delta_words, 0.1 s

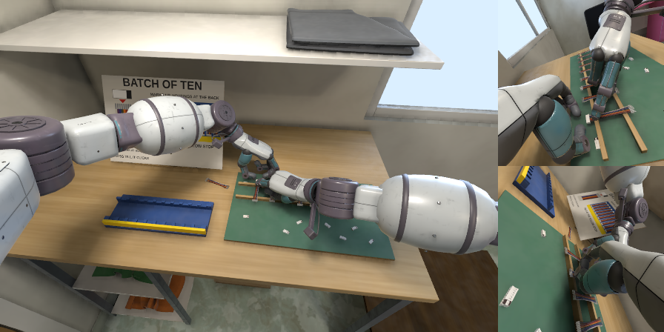R 104 614 479, 3 89 45, -79 -25 55, 0, tips 45 96 117, 38 137 150, 7 49 80. L 36 620 551, 6 98 -21, -100 6 -4, 8, tips 24 -38 133, 26 -78 135, 8 -55 91. Base. Head 0 46. Camera 632, 0 71 70, 100 0 0

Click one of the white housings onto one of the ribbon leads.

R right 4 down 18 away 1 tipnear 2 cw 1 tipright 4t500500500i504481505m500500500 L right 1 down 3 near 4 tipnear 9 cw 8 tipleft 1 open 1t500501500i500499500m500500501 B500500500
